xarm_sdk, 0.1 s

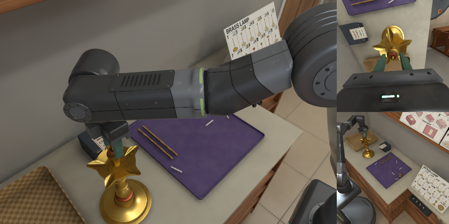R 607 271 310, 0 0 -100, -98 20 0, 40. Base. Camera 265 489 835, 43 -54 -72, -78 -63 1
arm.set_servo_cartesian([607.2, 270.8, 309.6, -179.9, -0.1, -101.3])
arm.set_gripper_position(307)
base.move(0.0, 0.0, 0.0)

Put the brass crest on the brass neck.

arm.set_servo_cartesian([607.5, 260.4, 325.1, -179.9, 0.0, -101.3])
